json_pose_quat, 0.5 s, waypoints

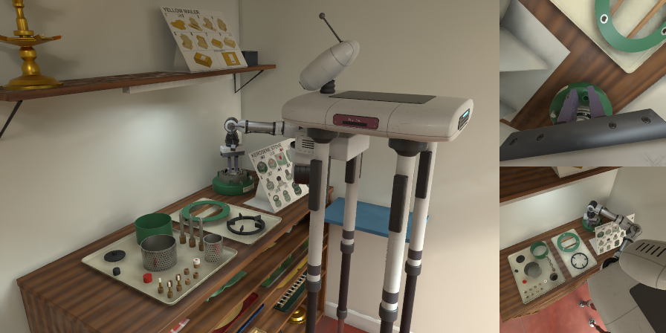R 719 -137 1022, 0 0 -100, 57 82 0, 20. Base. Camera -401 1225 1613, 57 -76 -31, -80 -59 -2
{"arm": {"position": [0.719, -0.137, 1.022], "rotation": [0.001, -0.296, -0.955, 0.001], "gripper": 0.020}, "base": [0.000, 0.000, 0.000]}

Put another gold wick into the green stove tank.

{"arm": {"position": [0.624, 0.041, 1.014], "rotation": [0.002, -0.181, -0.983, -0.002]}}
